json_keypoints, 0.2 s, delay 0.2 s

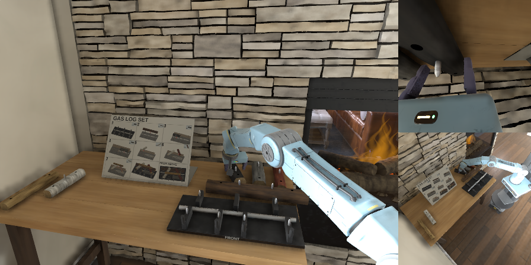R 694 -464 51, 27 -30 -91, 75 67 0, 72. Base. Camera 189 520 615, 52 -78 -33, -84 -55 -2
{"arm": {"points": [661.1, -428.3, 160.6, 659.5, -494.8, 50.7, 728.1, -433.5, 51.1]}, "base": [0.0, 0.0, 0.000]}

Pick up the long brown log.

{"arm": {"points": [631.2, -435.0, 219.8, 619.7, -487.1, 102.9, 695.1, -434.7, 108.3]}, "base": [-0.2, -0.1, -0.001]}
